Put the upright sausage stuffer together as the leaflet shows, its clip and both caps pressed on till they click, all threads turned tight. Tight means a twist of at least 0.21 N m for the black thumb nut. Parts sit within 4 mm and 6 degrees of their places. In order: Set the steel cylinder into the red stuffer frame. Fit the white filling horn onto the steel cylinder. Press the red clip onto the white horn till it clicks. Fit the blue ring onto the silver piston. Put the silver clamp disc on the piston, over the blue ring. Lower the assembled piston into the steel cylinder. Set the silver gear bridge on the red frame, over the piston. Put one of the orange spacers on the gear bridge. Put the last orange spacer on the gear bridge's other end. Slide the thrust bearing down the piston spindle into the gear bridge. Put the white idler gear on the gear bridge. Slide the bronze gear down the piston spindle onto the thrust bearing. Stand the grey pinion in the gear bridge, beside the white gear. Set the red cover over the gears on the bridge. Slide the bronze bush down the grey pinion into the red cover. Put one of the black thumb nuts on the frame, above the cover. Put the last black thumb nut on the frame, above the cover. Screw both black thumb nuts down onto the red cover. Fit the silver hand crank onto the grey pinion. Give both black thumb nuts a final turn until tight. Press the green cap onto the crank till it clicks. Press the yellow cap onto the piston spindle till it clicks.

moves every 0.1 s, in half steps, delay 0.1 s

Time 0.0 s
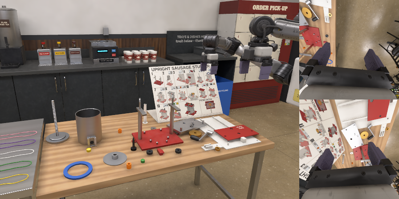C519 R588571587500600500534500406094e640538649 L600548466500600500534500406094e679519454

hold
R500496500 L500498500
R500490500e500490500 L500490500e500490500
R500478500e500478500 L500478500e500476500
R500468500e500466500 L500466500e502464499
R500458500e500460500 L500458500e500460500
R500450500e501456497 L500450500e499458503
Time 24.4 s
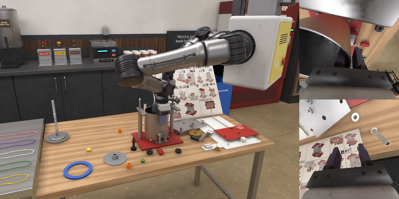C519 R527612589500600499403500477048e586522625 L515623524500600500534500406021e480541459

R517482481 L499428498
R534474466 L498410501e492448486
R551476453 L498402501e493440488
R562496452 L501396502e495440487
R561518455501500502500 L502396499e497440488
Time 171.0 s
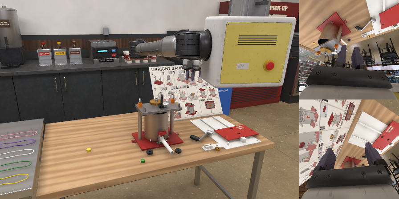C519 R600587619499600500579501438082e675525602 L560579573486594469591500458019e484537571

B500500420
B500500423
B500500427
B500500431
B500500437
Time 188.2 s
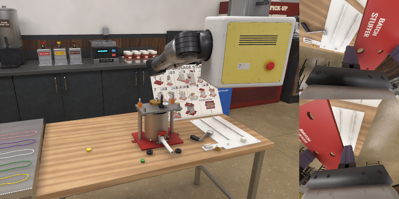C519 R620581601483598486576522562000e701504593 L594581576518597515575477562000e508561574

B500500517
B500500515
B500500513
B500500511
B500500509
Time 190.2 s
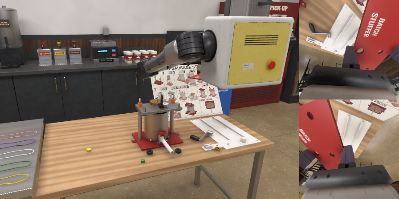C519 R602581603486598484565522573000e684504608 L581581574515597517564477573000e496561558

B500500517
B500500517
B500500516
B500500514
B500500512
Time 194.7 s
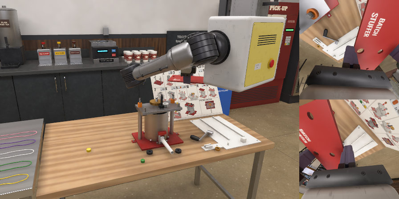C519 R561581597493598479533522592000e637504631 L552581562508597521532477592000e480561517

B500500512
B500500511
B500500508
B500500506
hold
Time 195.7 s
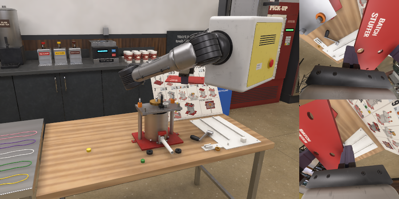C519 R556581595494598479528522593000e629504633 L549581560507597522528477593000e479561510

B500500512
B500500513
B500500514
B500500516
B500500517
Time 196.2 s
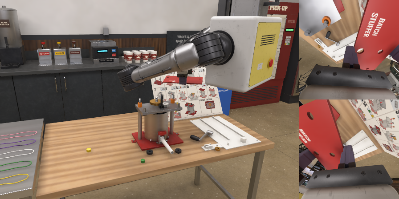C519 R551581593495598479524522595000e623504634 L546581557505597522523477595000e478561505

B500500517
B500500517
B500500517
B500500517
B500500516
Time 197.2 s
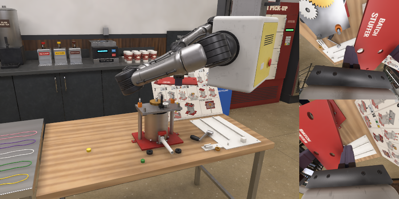C519 R540581587497598478513522597000e606504636 L539581551503597523512477597000e478561490

B500500504
hold
B500500502
B500500503
B500500506
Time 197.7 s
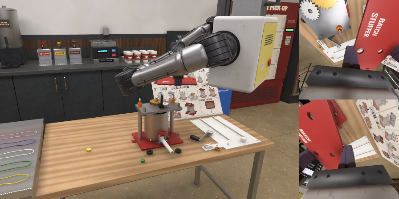C519 R539581586497598478512522597000e605504636 L538581550503597523511477597000e478561489

B500500509
B500500512
B500500514
B500500516
B500500518
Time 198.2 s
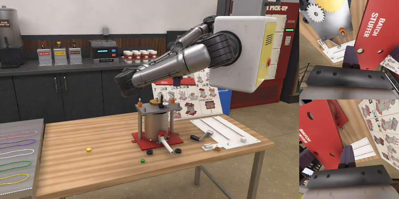C519 R535581583498598478508522597000e598504636 L536581547502597523507477597000e478561484

B500500520
B500500522
B500500523
B500500525
B500500526
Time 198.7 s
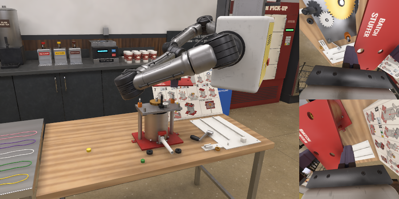C519 R529581579500598478501522598000e589504636 L532581543500597523500477597000e479561476

B500500528
B500500528
B500500529
B500500529
B500500529
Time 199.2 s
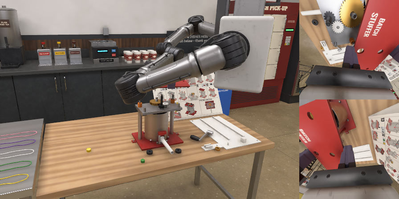C519 R520581570502598478490522597000e572504634 L527581535498597523489477597000e482561462

B500500529
B500500529
B500500528
B500500527
B500500526
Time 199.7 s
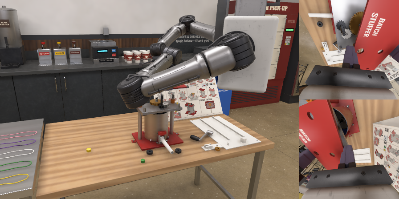C519 R513581562504598479480522596000e560504631 L523581528495597522480477595000e485561452

B500500525
B500500524
B500500522
B500500520
B500500518
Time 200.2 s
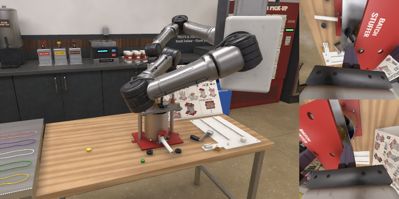C519 R507581555506598479472522594000e548504627 L521581521493597522471477593000e489561442

B500500516
B500500513
B500500511
B500500508
B500500506
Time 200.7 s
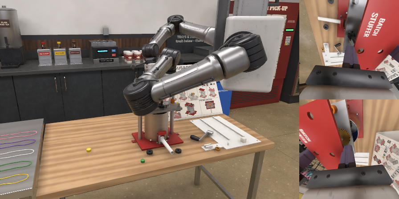C519 R504581550507598479467522592000e540504624 L519581517492597521467477592000e492561436

hold
hold
hold
R500504500497500499500 L498502501498500501500e496490500
R498508501 L497504499496500500500e492482502
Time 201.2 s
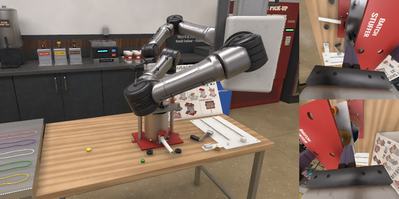C519 R504581549507598479467522592000e539504623 L519581517492597521466477591000e493561435

R498518501495502499500 L497510502496502500500e492480502
R500528500492502498500 L498518501496502500500e494484501
R501538502492502498500 L499530498496502500500
R501542502 L498536497496500500500
R501538502497500499500 L499536498497500499500
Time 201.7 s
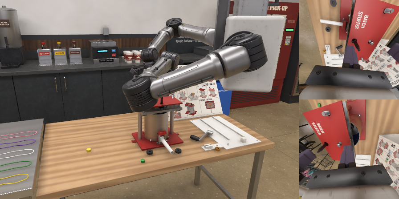C519 R503588549508596474468527591000e539508624 L519587517492598516467482593000e491557435

R500532500 L500532500
R500526500 L500526500
R500520500 L499520498
R499518503 L501518497
R498516504 L501516497
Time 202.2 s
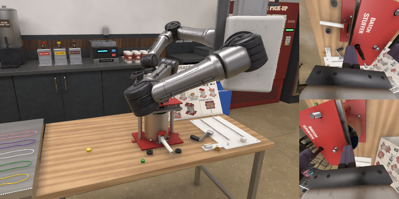C519 R504596550509596473468528591000e538514624 L518594517493599516467483593000e493561434

R498516504 L501516497
R498518504 L500516496
R497516502e496504498 L500516496
R497512502e495502496 L500512496
R495508503e494500494 L500508496
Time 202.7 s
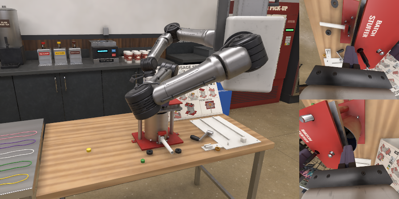C519 R503600550509596473468528591000e537516624 L519598516493599516467483593000e494563432

R495506503e495500496 L499504494
R495504503e500504500 L499504494
R495502503e500502500 L499502494
R497502506e504502502 L501500495
R497498506 L501498495
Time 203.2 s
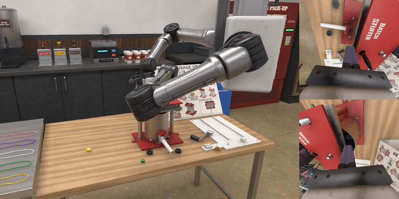C519 R502601551509596473468528591000e536517623 L518599514493598516467483593000e495564431

R499500505 L501500495
hold
R498502501
hold
hold
hold
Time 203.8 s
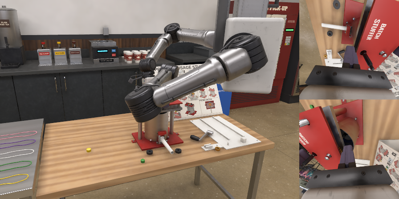C519 R501601552509596473468528591000e537517624 L519599513493598516467483593000e494564430

R498494501 L502496499
R498486504e511504510 L502488496
R498470508e519506517 L503470494
R498454513e522492517 L504452491
R495438515e524478516 L505438488
R493436516e520470511 L503434489
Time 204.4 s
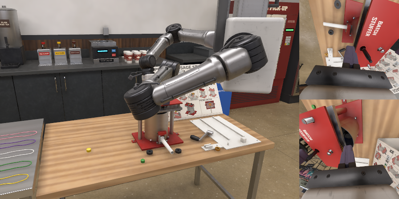C519 R501594554509596473468528591000e541515627 L519591512492598516467483593000e492560430

R495448512e517478509 L502448492
R500466507 L502466496
R499486503 L502486499
R500494500 L502496499
hold
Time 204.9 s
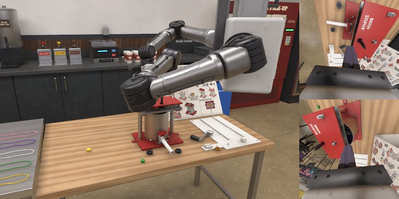C519 R500584556508596473468528591000e544512629 L520582510492598516467483593000e491555431

R500500500
hold
B495497497
B485492492
B474485485
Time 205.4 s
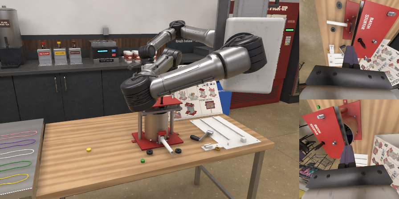C519 R500584557508596473468528591000e545512629 L521582511492598516468483593000e491555431

B465479479
B457474473
B451469470
B447465467
B445463466
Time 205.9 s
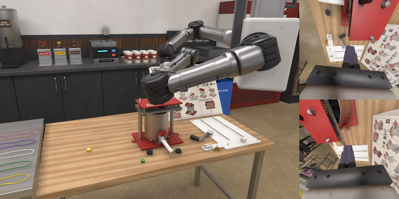C519 R530584574506596473477528593000e577512640 L546582526494599516476483596000e507555448

B446461466
B448460466
B453462468
B460466472
B467470477
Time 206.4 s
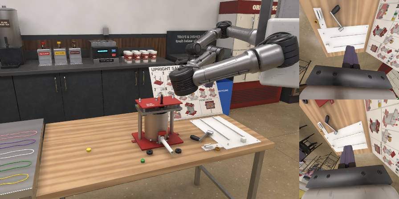C519 R572584597503596472488528595000e627512656 L582582547496598517488483598000e534555474

B475477482
B483484488
B492493494
hold
hold
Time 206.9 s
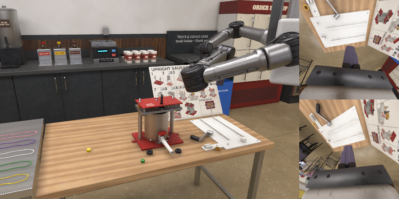C519 R589584605501596472493528596000e650512663 L596582555497599517493483598000e547555486

hold
hold
hold
hold
hold
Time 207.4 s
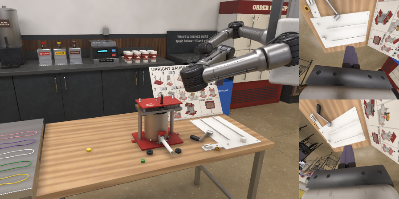C519 R588584605501596472493528596000e650512663 L596582555497598517492483598000e546555486

hold
L499512491500500500540
L497528479497502499540
L493552460496502500540
L490572443493502500540
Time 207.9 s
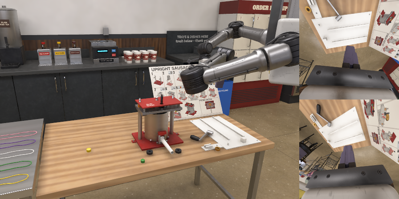C519 R588584605501596472493528596000e650512663 L595586552497599516493484598000e547557484

L489586434493502500540
L490590432493504500500
L488592433493504500500
L489592430493504500500
L488590428493504500500
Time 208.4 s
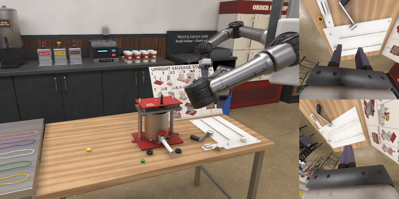C519 R588584605501596472493528596000e650512663 L592611533498600509496491600043e551567459

L489590430493504500500
L488590433493504500500
R500500500 L488590433492502498500
L488586433492502498500
L490580439495502499500
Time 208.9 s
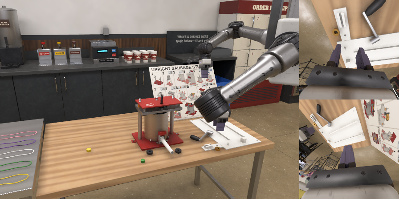C519 R588584605501596472493528596000e650512663 L590633517500600503499497600043e556570444

L491560454496502500500
L494536471
L497516488
hold
hold
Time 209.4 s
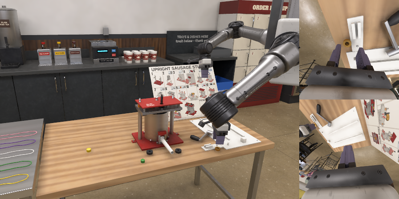C519 R588584605501596472493528596000e650512663 L588644508500600500500500600043e560572436

hold
hold
hold
L499500503
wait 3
L501506497500502500500
L501516495
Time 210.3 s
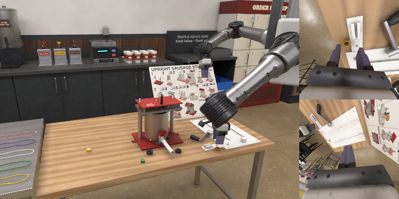C519 R588584605501596472493528596000e650512663 L588644508500600500500500600043e560572436

L502530492
L501536490499500498500
L500534493
L500528496500500500491
L499520498
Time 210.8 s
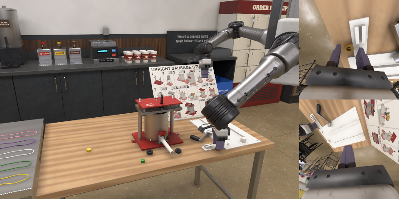C519 R588584605501596472493528596000e650512663 L588651507501600500501500600043e562574436

L500512500
hold
hold
L500500500500500500481
hold
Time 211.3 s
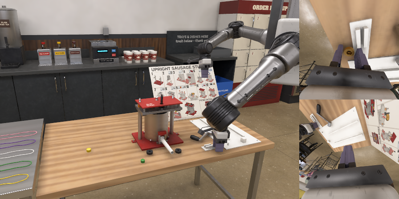C519 R588584605501596472493528596000e650512663 L588654507500600500501500600029e562575436

hold
hold
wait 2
L500496500
L500488500
L497470499
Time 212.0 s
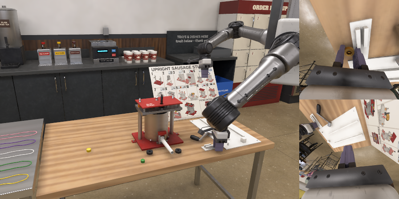C519 R588584605501596472493528596000e650512663 L588654507500600500501500600025e562575436

L496450500500498500500
L484428505500494500500
L472414507500490500500
L459404510500486500500
L451398511500482500500
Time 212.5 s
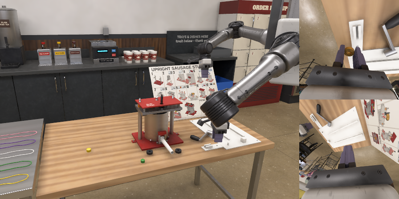C519 R588584605501596472493528596000e650512663 L585639507500600500497500600025e559569433

L446396511500480500500
L443398513500480500500
L441400514499480498500
L441398514499478498500
L441400514500478500500e480442505
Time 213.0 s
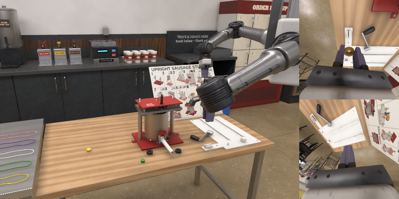C519 R588584605501596472493528596000e650512663 L570609511501600500478500597025e553552431

L439402515500480500500
L435406515500480500500
L427416518500478500500
L414434520498476501500
L402452523498476501500
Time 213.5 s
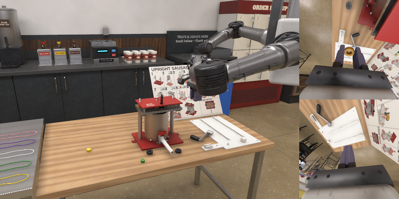C519 R588584605501596472493528596000e650512663 L554587514500600500461500592025e549541432

L393466523500476500500
L390474526501478502500
L391486525501478502500e484484540
L402496523501480502500
L427502518501486502500
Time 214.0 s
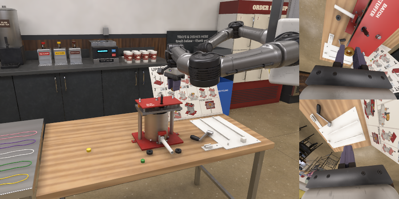C519 R588584605501596472493528596000e650512663 L524578521501600500441501580025e544536443

L455504510499492503500
L478504506
hold
L500500500500500500500
hold
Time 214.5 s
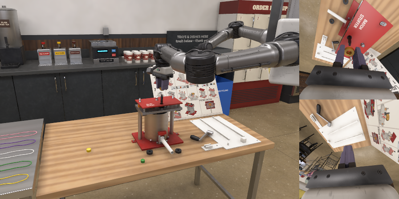C519 R588584605501596472493528596000e650512663 L516578523500600500436500577025e543536446

L500502500
L500506500
L500512500
L499520503501500497500
L499526503
L499528503
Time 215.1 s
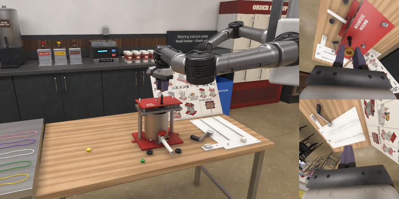C519 R588584605501596472493528596000e650512663 L516581523501600500436501577025e543538446

L500528500
L500538500
L500548500
L502552499
L502544499
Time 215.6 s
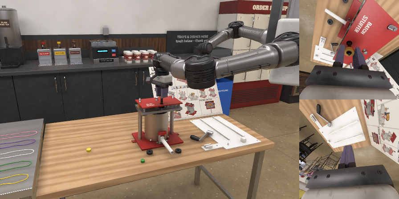C519 R588584605501596472493528596000e650512663 L516590523502600500436501577025e544542447

L500532500
L500520500
L499510498
hold
L500502500
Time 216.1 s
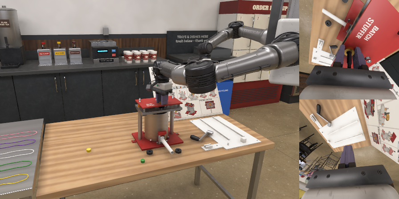C519 R588584605501596472493528596000e650512663 L516598523501600500436501577025e545545447

hold
hold
L500502500500500500510
L500502500500500500509
hold
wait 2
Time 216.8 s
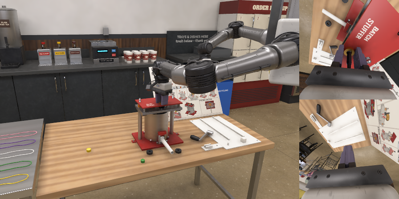C519 R588584605501596472493528596000e650512663 L516598523501600500436501577034e545545447

hold
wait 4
L500488500
L500476500
L500458500
L500448500
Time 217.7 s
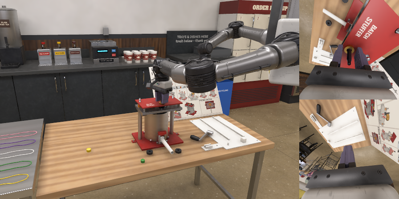C519 R588584605501596472493528596000e650512663 L516595523501600500436501577034e545544447

L500444500
L501450497500500500513e497474495
L505456492e498474489
L512462486
L526472473500502500500
